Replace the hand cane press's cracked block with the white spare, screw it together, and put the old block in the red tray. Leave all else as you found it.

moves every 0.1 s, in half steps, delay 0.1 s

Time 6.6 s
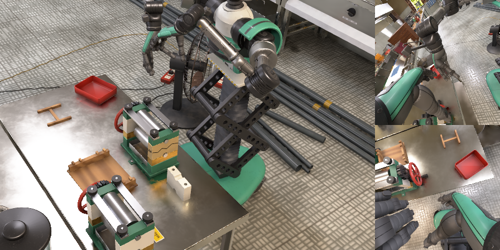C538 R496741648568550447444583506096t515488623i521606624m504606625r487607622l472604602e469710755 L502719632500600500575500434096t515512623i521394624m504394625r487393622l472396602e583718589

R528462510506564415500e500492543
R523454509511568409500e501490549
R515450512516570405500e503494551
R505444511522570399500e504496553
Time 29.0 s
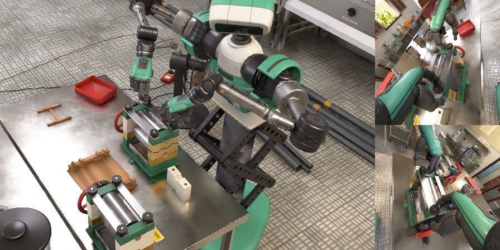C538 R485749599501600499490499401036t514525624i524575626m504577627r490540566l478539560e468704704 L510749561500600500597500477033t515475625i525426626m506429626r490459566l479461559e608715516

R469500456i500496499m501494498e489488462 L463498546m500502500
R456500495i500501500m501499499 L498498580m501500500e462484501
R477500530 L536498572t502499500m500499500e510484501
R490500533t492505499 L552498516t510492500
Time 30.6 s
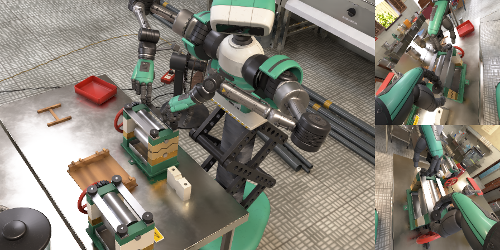C538 R483749598501600500491500400029t515525624i524569626m506569625r490540566l478539560e468704705 L509748560500600500597500477031t516475625i524428626m506430626r490459566l479461559e608715516

L460502545m500502499
L500498579e464484500
L540496572
L553498515t508489499m500499501
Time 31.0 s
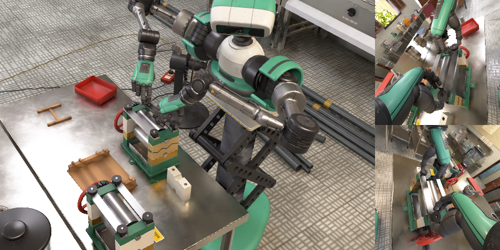C538 R483749597501600500491500400028t515525624i524568625m507569625r490540566l478539560e468704704 L507749568500600500597500477036t511482625i524431625m506432625r490459566l479461559e602713516

L542500451t502495499
Rm499500500 L500502421t500499499
L463504426m499509498
L450504483t500501500m499510497e450492497
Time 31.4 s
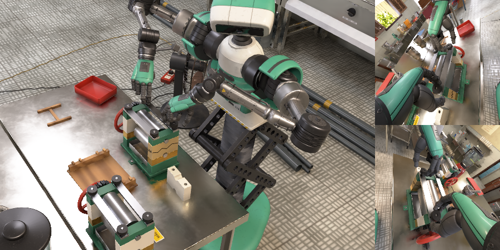C538 R483749598501600500491500400029t515525624i524569626m506569626r490540566l478539560e468704705 L510748561499600500597501477033t515474624i525425626m506428626r490459566l479461559e608715516

L460502541i499504499m500502499e441484498
L495498547i500501500
L528498520
L529498505t507493500
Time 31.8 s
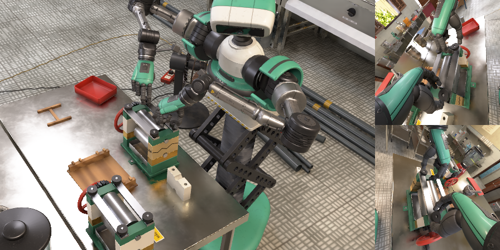C538 R483749597501600500491500400029t515525624i524568625m506569625r490540566l478539560e468704704 L506749564500600500597500477034t510481624i523432625m506432625r490459566l479461559e604714516

L514498500t505494500
L502500499t501498500
Lt499500500
hold
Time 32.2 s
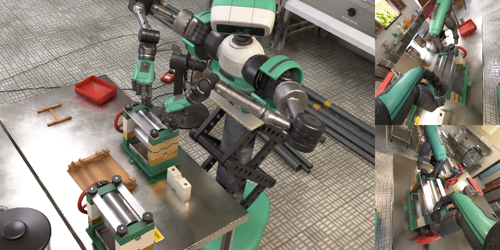C538 R483749597501600500491500400029t515525624i524568625m506569625r490540566l478539560e468704704 L509749565500600500597500477028t516474624i524432625m506432625r490459566l479461559e606714516

Lt499501500
L502498499
L502498499
hold
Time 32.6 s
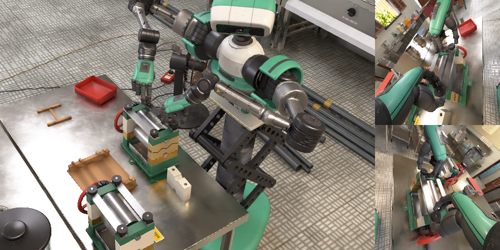C538 R483749597501600500491500400029t515525624i524568625m506569625r490540566l478539560e468704704 L509749565500600500597500477029t515475624i524432625m506432625r490459566l479461559e606714516

hold
R501498502t500502500i500497500m500497500 L503498501t500497500i500503500m500502500
Rt500505500i500495500m500495500 Lt500495500i500505500m500504500
R500498500500498500500t500502500i500498500m500498500 Lt500495499i500502500m500501500
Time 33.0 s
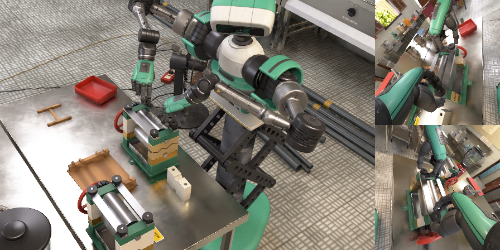C538 R483749597501600500491500400025t515527624i524567626m506567626r490540566l478539560e468704705 L509748564500600500597500477025t515473624i524433626m506433625r490459566l479461559e606714516

R500498500500496500500t501512497i499494498m500494497r500500499l500501499 L500500500500498500500t502481494i499509497m500508497r500500498l500500498
R498498501500490500500t503527490i498486495m500487494r500500497l501501498 L502500499500490500500t503469487i498515494m499514493r500500497
R499498503500480500500t504536484i497482493m500484492l501501497 L501498502500478500500t503468486i498517494m499516493l501500497
R498500501501450502500t504533486i497483494r500500497 L501498502500448500500t503468486i497518494m499517493r500500497
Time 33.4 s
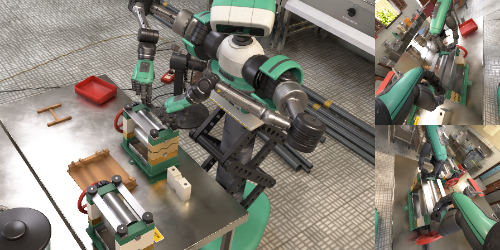C538 R483749597501600500496500400021t515530624i524565625m506565624r490540564l479540558e468705705 L509748564500600500598500482021t516469623i524434625m506434624r490459563l479460558e606714516

R500500500501420502500i497481493m499484493r500500497l500500498 L499498503499418498500t504466485i497519493m500519492r500500497l501499498
R499500498500404500500t504531487i497482494m499484494r500500497l500500498 L499498503499400498500l500500498e436464504
R497498499499400498500t503528489i497483495m499486495r500500497l500500498 L497498502498396501500t503469486i497518494m499518493r500500497l500500498
R497498499499400498500t503525491i498485496m499488496r500500497l500501498e480508434 L498498501498396501500t503471488i497515495m498516494l500500498e403458521
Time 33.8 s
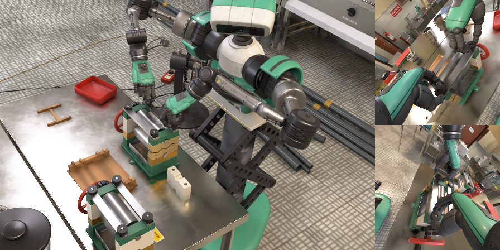C538 R482749597500600501549501413020t515530624i524566625m506565625r490540560l479540555e465708698 L509748565501600500593499538020t515470624i525435625m507434625r490459561l479460555e595708517

R499498498500400500500t503522492i498487496m500489496l500501498 L499498503500396500500t503475490i497513496m499513495r500499497l500499498e397454530
R499498498500398500500t502518494i499489497m500491497r500501498l500501498 L498496504499396498500t502478492i498512497m500512495l500499498e406426543
R499500498500398500500t502515495i498491497m500493497l500501498 L497498502499402498500t502480493i498511497m500511496r500499498l500499498e422406559
R499500498500400500500t501513496 L498492501497436499500t501482494i498510497m499510496r500499498e460418548
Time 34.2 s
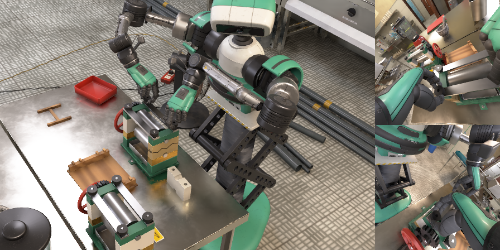C538 R482748597501600501594499466021t515530624i524566626m506565625r490541557l478541552e462709681 L509748565500600500544500590021t515470624i524435625m506434625r490459557l478459552e577694525

R502498499498408501500t501512497m500494498r499501499 L500490500t502483494i498509497m500509496l500499499e487454528
R502494499500440500500t501514496i499490497m500493497 L500492500500494500500t502483495m500509497r500498499
R502492499501476502500t502521493i499487496m500490496r499501499 Lt502482495
R498496501501496502500t503524492m500490496r500502499 Lt502477492i499511497m499511496
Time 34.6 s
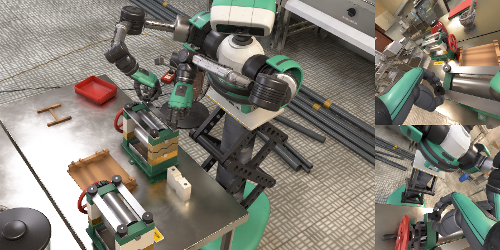C538 R482748597501600501598499519021t515529624i524565625m506565625r490542556l478542551e462709669 L509747564500600499525501597022t515471624i523435625m506434625r490457556l478458551e575688529

Rt503525491i498486496m500489496 Lt502476492
Lt502475491i498512496m500512495
Rt503523492i497487496 Lt503476492
Rt503522493m499490496
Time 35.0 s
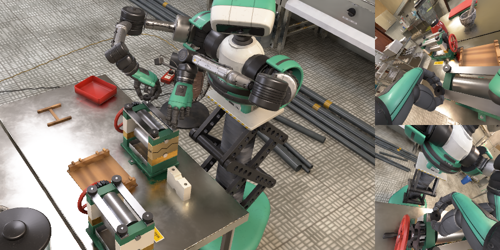C538 R482747597500600501598499519020t515530624i525565625m506565625r490543556l478542551e462709669 L509747565500600499525501597021t515470624i524435625m506434625r490457556l478458551e575688529

Rt503520493i498488496m499491496 Lt502477493i498511497
Rt502518494i499489497m500492497
Rt502517495m500493498 L498500501t502479493m499511496
Rt502516495i498490497 Lt502480493i499510497m499510496
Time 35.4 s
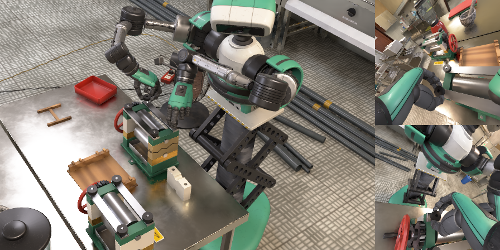C538 R482747597500600501598500519021t515529624i524565625m506565625r490543556l478542551e462709669 L509747565500600499525501597021t515471624i523435625m506434625r490457556l478458551e575688529

Lt502482494i499509498m500509497
Rt502515495m500493497
hold
R500488500 L499494491500508500500t502484495
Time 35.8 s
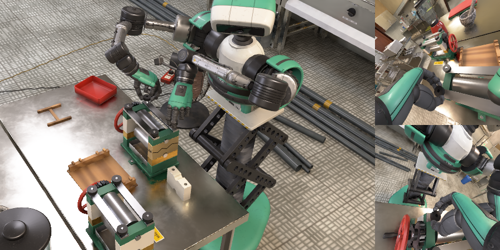C538 R482747597500600501598500519021t515529624i524566625m505565625r490543556l478542551e462709669 L509747565500600499525501597021t515471624i524435626m506434625r490457556l478458551e575688529

R500468500 L496486472500524500500t502485496i499508498m499508497
R496448501500502500500 L491478443500542500500t502485496i499506498
R489434498500506500500 L488474417500556500500i500502499m500503499
R462444489500522500500 L485486395498564501500t498490499i501495502m501495503r500503510l501503509
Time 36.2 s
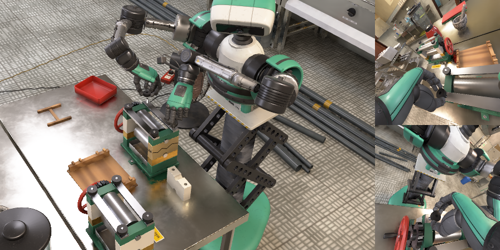C538 R482740598500600500598500518021t515529624i524565625m505565625r490543556l478542551e463706669 L508744560501600500545499589028t519484626i523442624m506441622r490457556l478458551e586692524

R425466480500540500500e502484511 L486508385498570501500t495482498i501495502e609556466
R395492479502554499500i499491497m500494498e501492512 L488538402500574500500t498498500e599560475
R386498487500560500500e499498506 L490562430499574503500t500501500i500499500m500499500
R390510494500562500500e498506508 L493580449499574503500t500502500r500500501
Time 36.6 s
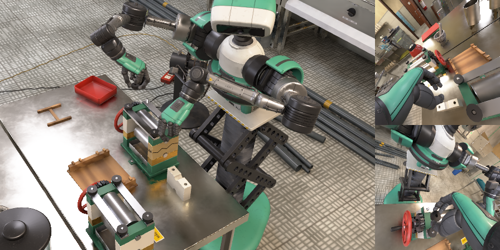C538 R463734594501600501599499484021t515529624i524565625m505565625r490543556l478542551e463704670 L504749538501600500585499552017t515468624i524436626m507436625r490460565l479461560e605704518

R402526493499564503500e498508518 L496588455498570501500
R439524495499544503500e496510515 L498558465498546501500t500501500
R478512495e497504507 L501526483
R499502498
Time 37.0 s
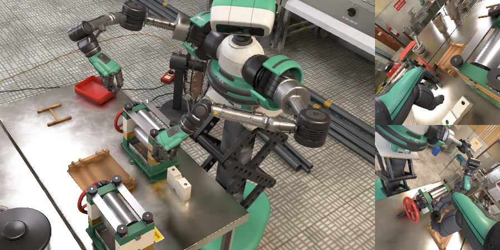C538 R449738593501600500589500455021t515529624i524565625m505565625r490543556l478542551e462706672 L503761532500600500598500522019t515470624i524436626m507436625r490460566l479461560e611711517

hold
L501498502t500501500i500499500m500499500
R497512499500510500500 L500488507500504500500t500507500i500493500m500493500
R491532497500522500500 L502472518500510500500t500509500i500492500m500492500
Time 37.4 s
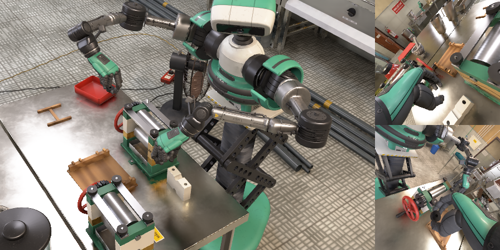C538 R450738593500600500589500454021t515529624i524565625m505565625r490543556l478542551e462706673 L503761532500600499598500522021t515471624i524435626m507435625r490460566l479461560e611710517

R483558499500538500500 L505452533500516500500t500507500
R476578499500552500500 L507434543500520500500
R473592499500562500500e498528554 L508424552500524500500
R472598497498566501500e500524555 L508418559502528499500
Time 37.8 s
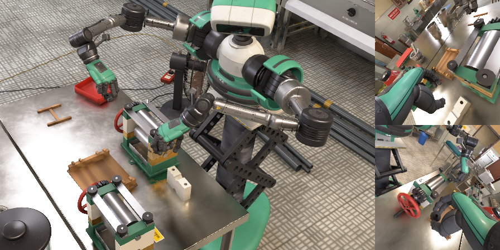C538 R446751593500600501572500430021t515529624i524565625m505565625r490543556l478542551e461712682 L505750539500600499600500510036t515479624i524428626m507428625r490460566l479461560e611707518

R472600497498568501500e503522551 L510426570502530499500
R472602497498570501500 L512444580502532499500
R471600495498568501500 L514472589500532500500
R472602497498568501500 L515504591502528499500
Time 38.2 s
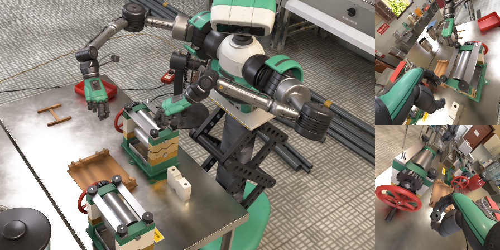C538 R439774592500600501525501403021t515529624i524565625m505565625r490543556l478542551e462716690 L508737556500600499599500485036t515479624i524428626m507428625r490460566l479461560e609703518

R477594498498554501500e501512509 L511532564502518499500e492502498
R484582498498536501500 L505552530e499506498
R493562497500518500500 L502552506501502502500
R499546498500508500500 L500542500
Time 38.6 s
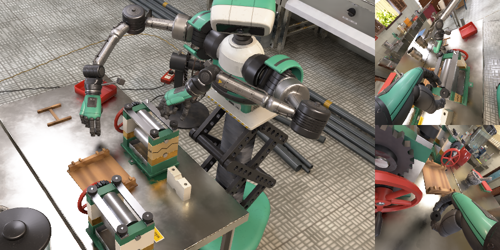C538 R436790592500600501498501400021t515529624i524565625m505565625r490543556l478542551e462719690 L509744565501600499597499477036t515479624i524428626m507428625r490460566l479461560e608704518

R500526500 L500522500
R500510500 L501510502
hold
hold
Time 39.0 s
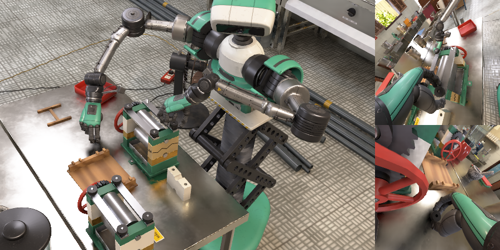C538 R435795591500600501496501400021t515529624i524565625m505565625r490543556l478542551e462721690 L509749565500600500597500477036t515479624i524428626m507428625r490460566l479461560e608705518

hold
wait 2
L501498497
hold
hold
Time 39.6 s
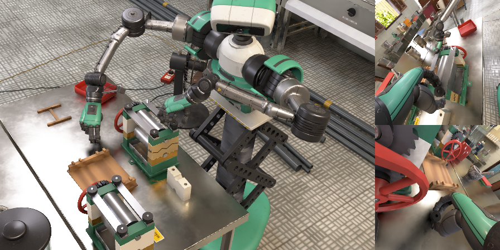C538 R435795591500600501496501400021t515529624i524565625m505565625r490543556l478542551e462721690 L509749564500600500597500477036t515479624i524428626m507428625r490460566l479461560e608706518

hold
Lt500496500i500505500m500504500
L500500500499500498500t500495500i500506500m500505500
Lt500495500i500506500m500505500
L500500500500498500500t500496500i500504500m500505500
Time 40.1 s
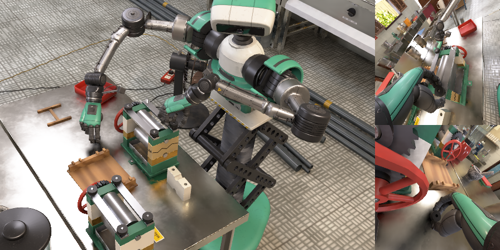C538 R435795591500600501496501400021t515529624i524565625m505565625r490543556l478542551e462721690 L509749564501600499597499477027t515474624i524433626m507432625r490460566l479461560e608705518

L501500502500490500500t500496500i500501499
Rt501515496 L501500502500478500500t501490498i499507498m500504498r500500499l500500499
L501500502500448500500t502480494i498512497m499509496r500500497l500500497
L501498502500418500500t503476491i498514496m499512495l501500497e467466508
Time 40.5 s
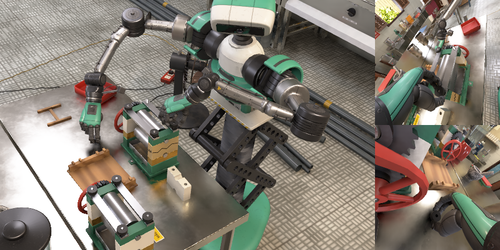C538 R435795591500600501496501400021t515529624i524565625m505565625r490543556l478542551e462721690 L509749564501600500599499488023t514472624i524435625m507434625r490460565l479461559e607704518

L499496503499400498500t505479492i498512496r500500497
L498496501500396500500t508479492i497513495r500500497l501499497e422442520
L499496503500394500500t511479493
L498494504498394501500t514479493i497512496r500500497l500500498e398442538
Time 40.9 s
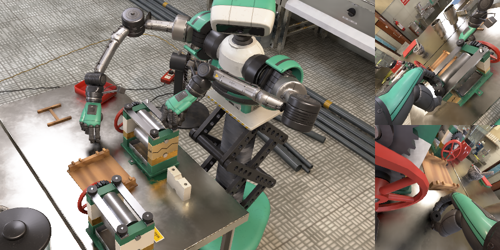C538 R435795591500600501496501400021t515529624i524565625m505565625r490543556l478542551e462721690 L509749564501600500584499554018t506469622i524437625m506435625r490460561l479460555e593694521

L499494506499394498500t514481494i498511497m500508497r500500497l500500498
R499500503 L496496505499402498500t509482494m500504498l500500498
Rt501516496m501495499 L494494506499436498500t507484495i498511497m500503499r499499498l500499498e440478533
L493492504t505486496i498510497m500502499
